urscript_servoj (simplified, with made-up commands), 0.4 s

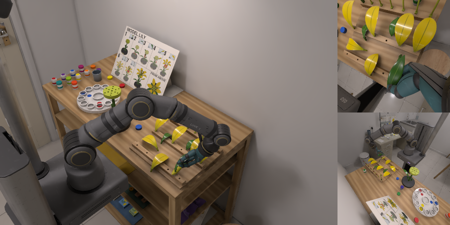R joints 26 50 -18 75 17 91 -25, 355 -196 96, -79 49 -37, 44 4 -90, 0, tips 14 34 102, 18 46 103, 4 45 100. Torso joints 591. Base. Camera -240 -737 1022, 54 55 -64, 71 -70 0
servoj([0.4563, 0.8653, -0.3103, 1.3161, 0.2993, 1.5885, -0.4332])
rq_move(255)
set_thumb([0.014, 0.034, 0.102])
set_index([0.018, 0.046, 0.103])
set_middle([0.004, 0.045, 0.100])
set_torso([0.591])
set_base([0.000, 0.000, 0.0000])

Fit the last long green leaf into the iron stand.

servoj([0.2085, 0.5148, -0.2027, 1.7462, 0.1638, 1.4585, -0.5571])
set_thumb([0.014, 0.044, 0.098])
set_index([0.017, 0.040, 0.101])
set_middle([0.004, 0.042, 0.099])
set_base([0.000, 0.000, -0.0001])
